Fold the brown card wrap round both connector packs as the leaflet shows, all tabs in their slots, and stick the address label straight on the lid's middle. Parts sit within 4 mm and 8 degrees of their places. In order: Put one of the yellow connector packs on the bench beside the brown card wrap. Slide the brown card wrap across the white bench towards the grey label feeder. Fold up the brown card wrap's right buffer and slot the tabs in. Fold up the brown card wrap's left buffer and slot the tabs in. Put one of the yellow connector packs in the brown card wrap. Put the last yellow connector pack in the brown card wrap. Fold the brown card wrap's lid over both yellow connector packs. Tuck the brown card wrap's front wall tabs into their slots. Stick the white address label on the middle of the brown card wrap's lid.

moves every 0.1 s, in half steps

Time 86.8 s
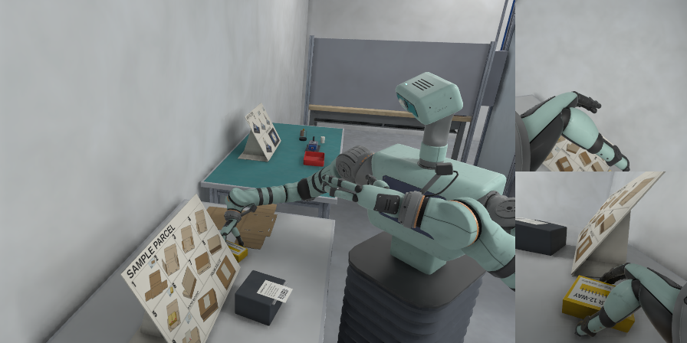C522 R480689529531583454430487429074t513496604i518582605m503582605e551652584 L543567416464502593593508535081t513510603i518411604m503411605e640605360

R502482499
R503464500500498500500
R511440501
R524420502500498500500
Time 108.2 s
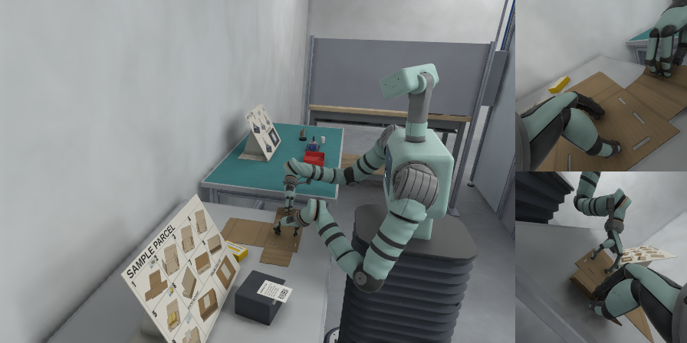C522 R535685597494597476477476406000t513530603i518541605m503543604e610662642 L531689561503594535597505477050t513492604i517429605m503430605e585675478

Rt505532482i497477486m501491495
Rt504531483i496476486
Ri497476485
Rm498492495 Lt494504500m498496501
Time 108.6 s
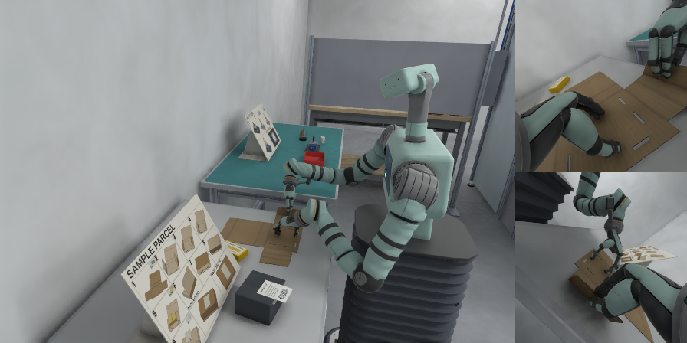C522 R535685597494597476477476406000t513532603i518540605m507542603e610662642 L531689561503594535597505477050t513492605i517429605m504430605e585675479

hold
R499500498506500498500
R498502494515500496500
R497504490521500494500
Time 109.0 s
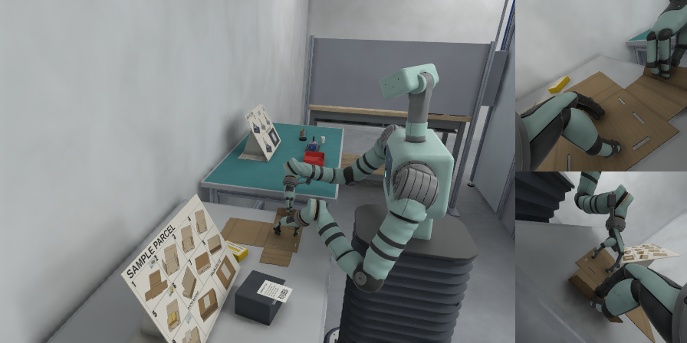C522 R535686597496598481477481405000t513531603i518540605m507541603e609661642 L531689561503594535597505477050t512491605i517429605m503429605e585675479

R496506485524500495500 Lt495505500
R495504484525500493500
R496502485530498493500 Lm500497502
R496500485534498492500
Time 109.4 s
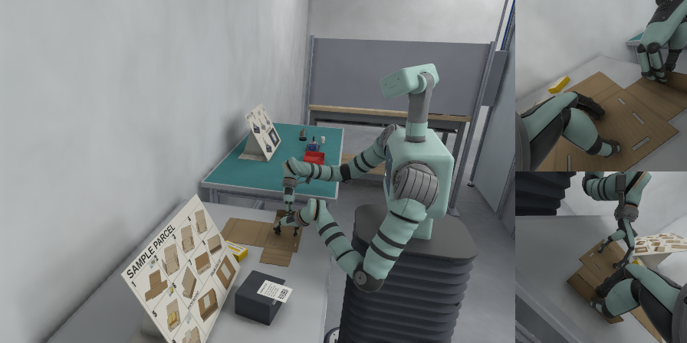C522 R535687595500600501477501403000t513531603i517540604m506541602e603658642 L531689561503594535597505477049t512491605i517429605m503429605e585675479

R496502485536500490500e460480490
R496502485536500490500 Lt495505499m500496501
R496502485536500490500
R496502488536500490500
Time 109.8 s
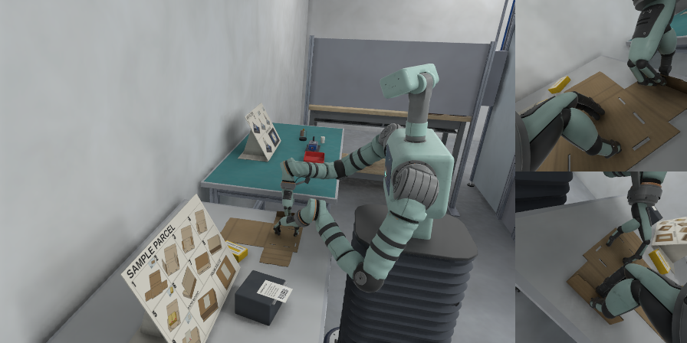C522 R535688593507596528477529407000t513531603i517540604m506541602e594653640 L531689561503594535597506477050t513492605i517429605m503430605e586675479

R496502488536498490500t506530482m498492495
R497502490532498493500
R497498490530500493500
R496492488527500492500t505530483m500493496
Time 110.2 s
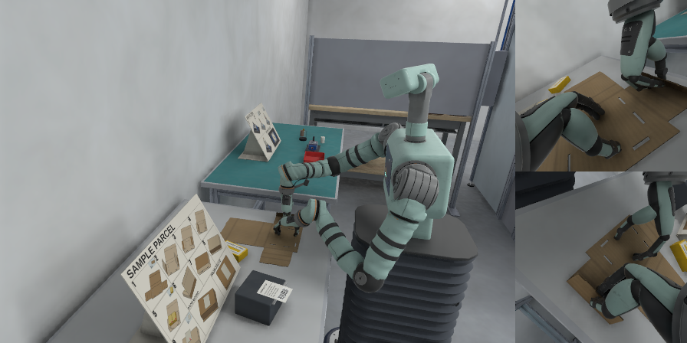C522 R534688593511587548480550416000t513532603i517540605m503541602e585647636 L531689561503594535597506477050t513492604i517429605m504430605e586675479

R495486486524500495500m501494497 Lm499496501
R495484481521500494500
R493484475518500494500 Lt495506500
R492486473515500496500
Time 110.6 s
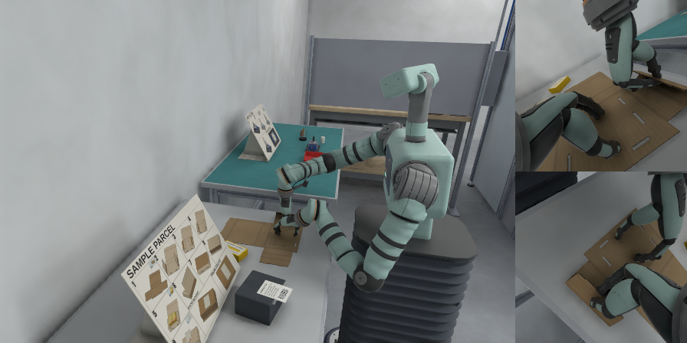C522 R534685590515576563482565426000t513532603i517540605m502541603e578641631 L531689561503594535597506477050t513492604i517429605m503429605e586675479

R493488470512500496500e476488465
R492492473508500497500
R493496478
R496490485
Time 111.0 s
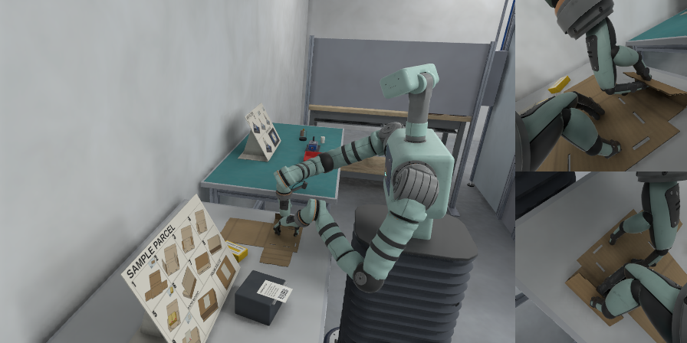C522 R532683585517570569483571432000t513532603i517540605m503541603e574639625 L531689561503594535597506477050t513492605i517429605m503429605e585675479

R498480494t505529484i497476485m502492495
R498474497496498501500 Lm500495501
R499472496491500502500
R498474494485500504500t504528485i497475484m500490494
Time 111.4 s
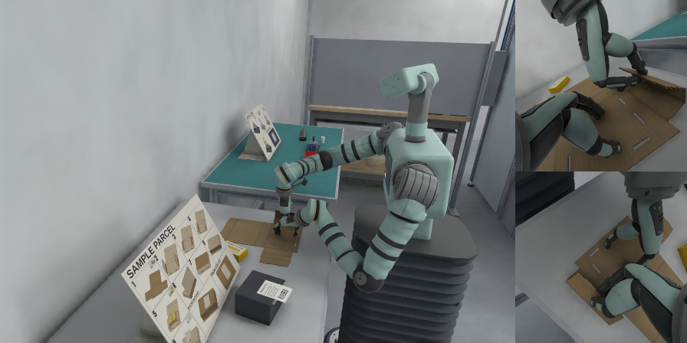C522 R532679584516573567483569429000t513533603i518541605m505542603e573636627 L531689561503594535597505477050t513492605i517429605m504430605e585675479

R497478490481500505500 Lt494506499m499495501
R497484490480500503500
R497488492482500503500
R498492494490500503500t502515494i498487494m501495498
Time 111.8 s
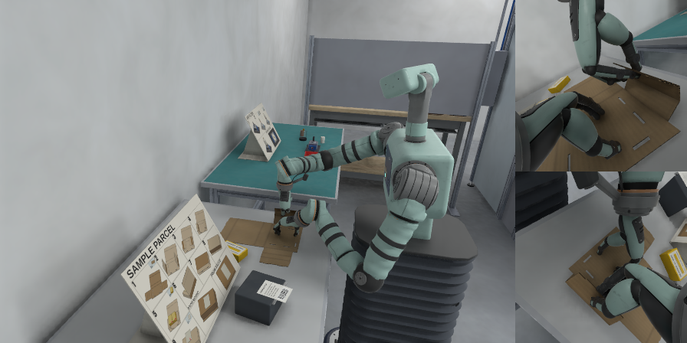C522 R532676581513582556481557420000t513533603i518541605m503542603e575638629 L531689561503594535597506477050t513492604i517429605m504430605e586675478

R499494496t500501500i500501500m501500500
R499494498t500499500m500501500
Rt500499500i499501500m500502500
R500492497497500500500t500498499i500501499m500502499
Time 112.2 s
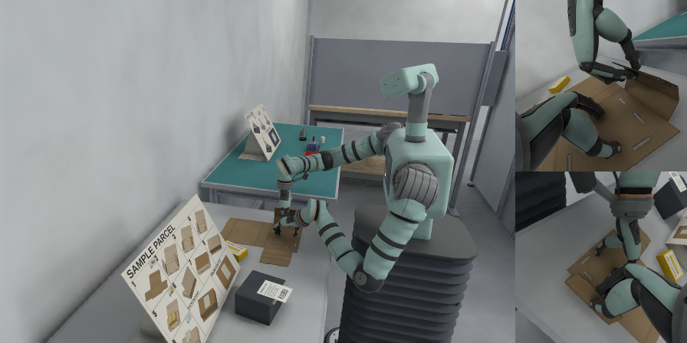C522 R531675581513583554481556419000t513530603i518543606m503544604e575638629 L531689561503594535597506477050t513492604i517429605m504430605e586675479

R499486496491500502500t500498499i500502499m500502499 Lt494505500
R499476496482500503500t500491500i500513499m500510500 Lm499494501
R499468498472500506500t500491501i500513500m500510501e521518517
R502468509466500508500t500494502i500510501m500508502
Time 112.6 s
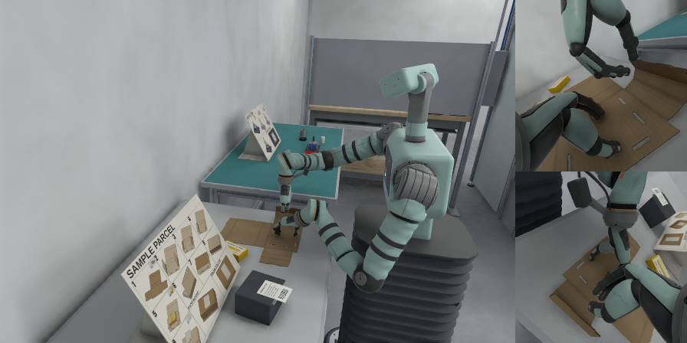C522 R531671580510590543479544413015t513524603i518552604m503551604e577640632 L531689561503593535597505477050t513492604i517429605m504429605e586675479

R507476522464500510500t500499501m500504501
R510486536464500510500m500502501 Lt493505500
R511494544463500508500
R514500547463500508500
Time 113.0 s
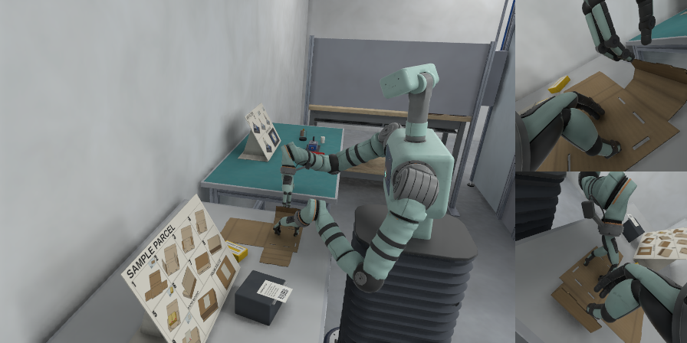C522 R533668586504599516477517404020t513523604i518556605m503555605e588647640 L531689561503594535597505477050t513492605i517429605m503429605e586675479

R515506549464500510500e567546519
R514520547466500508500e568550506
R512538546465500507500
R509546538468500507500 Lm499496502
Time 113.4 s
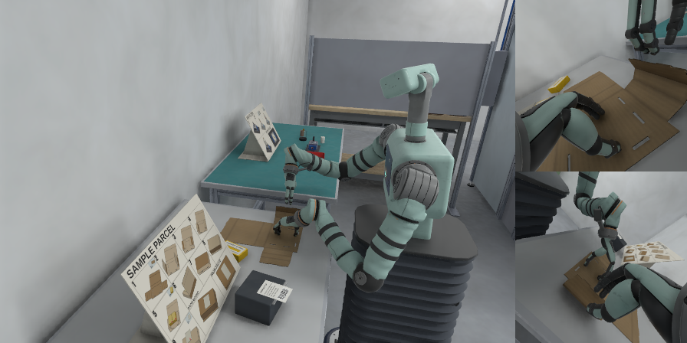C522 R536672596497599489477488403020t513523604i518556605m503555605e603657643 L531689561504594535597505477050t513491605i517429605m503428605e585675479

R506544528476500505500
R505530516485500504500 Lt494506499
R501512504
Lm499496501
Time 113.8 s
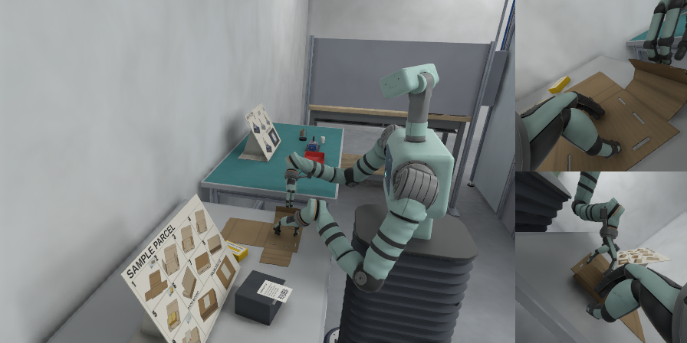C522 R536679599494597476478475406020t513523604i518556605m503555605e610662641 L531689561503594535597506477050t513492604i517429605m503429605e586675479

R499498498
hold
R499508496
R497526490
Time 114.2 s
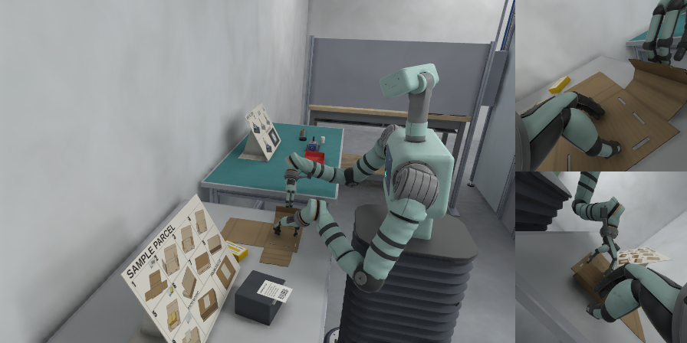C522 R536680599494597476478476406020t513523604i518556605m503555605e610663640 L531689561503594535597506477050t513492604i517429605m503429605e586675478

R496540488
R496544488 Lm500497501
R496532485e503516475
R496512485
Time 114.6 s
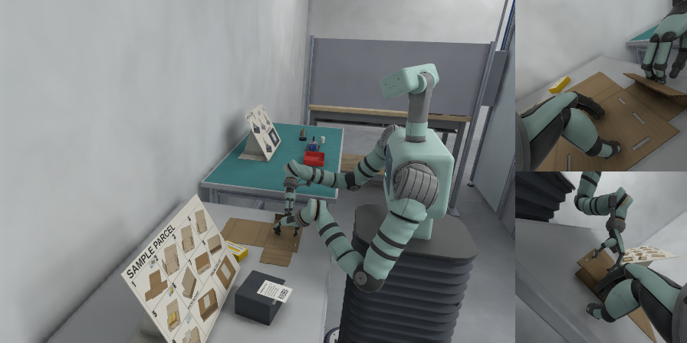C522 R536687597494597475478475406020t513523604i518556605m503555605e611666636 L531689561503594535597506477050t513492604i517429605m503429605e586675478

R496500488494500502500 Lt494505500
R497488490479500506500m500502501
R497486490469502506500
R497490490466500508500
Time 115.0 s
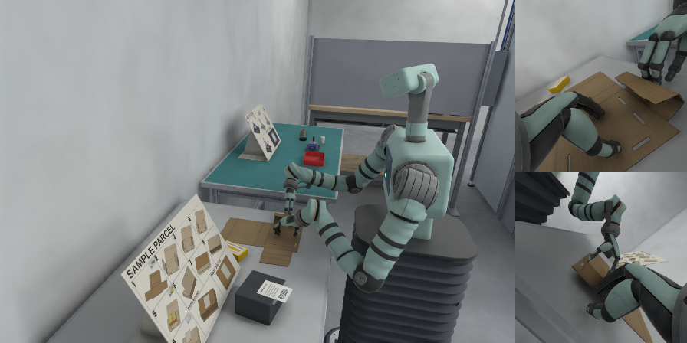C522 R535686594491592463478462410020t513523604i518556605m503555605e612668633 L531689561503594535597506477050t513492604i517429605m503429605e586675479

R495490486464500510500
R495492484464500510500
R495492481472500506500 Lm500498501
R494492479485500504500
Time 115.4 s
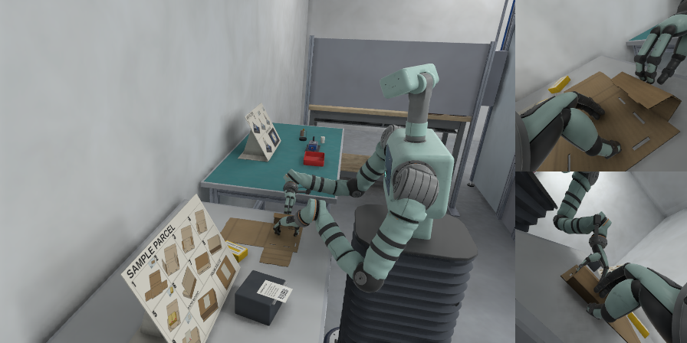C522 R534684590486579441482439423020t513523604i518554605m503556605e613670628 L531689561503594535597505477050t513492604i517429605m503429605e586675479

R493494478494500502500m501501500
R495496476
R493498475 L503518500494500502500
R493500470i499502500m500501500e493506478 L501518502484500502500m499498501
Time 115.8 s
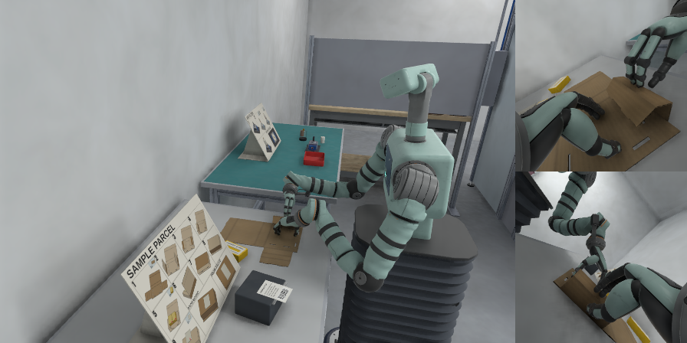C522 R533683585485578439482437425020t513523604i518555605m504556605e612671626 L531689561503594534597505477050t513492605i517429605m504429605e585675479

R494500472502500499500i500501500 L502516503478500504500t494505499e488496517
R494500479503500498500 L502516503475500507500e475492514
R496502485504500499500i500499500 L501516502473498508500e470488510
R497502487504500499500 L503514500475498507500e475490514
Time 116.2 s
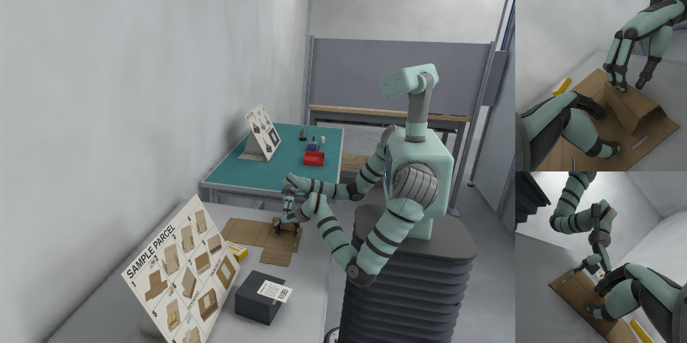C522 R532684581486579440482438423021t513523604i518556605m504557605e611671622 L531689562499599516597504477050t512492604i517429605m503429605e580673484

R498502491m499500500 L503512500479508506500m500499501e479490506
R499500496502500499500 L502510503486524505500t495504500
L504510505491534504500
Rm500499500 L505510504491536504500t495503500
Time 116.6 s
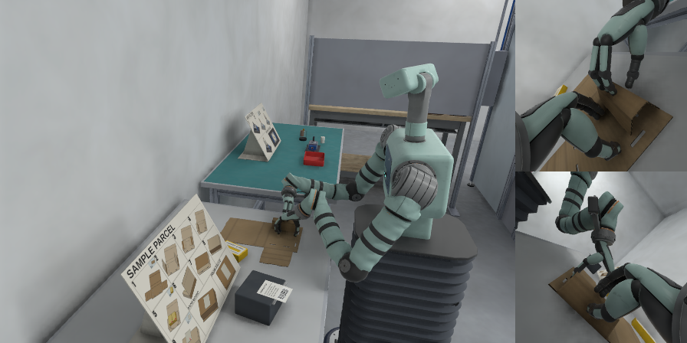C522 R532684580486580441481440423021t513523604i518556605m503557605e611671622 L531690563498600506594504466051t512493604i517429605m503428606e575671485

R500500497 L505510504492536503500
Rm500499501 L505508504497536502500t495503500m500500499
L507508502500534503500m501501499
Rm500499501 L507508502501532502500t494502500
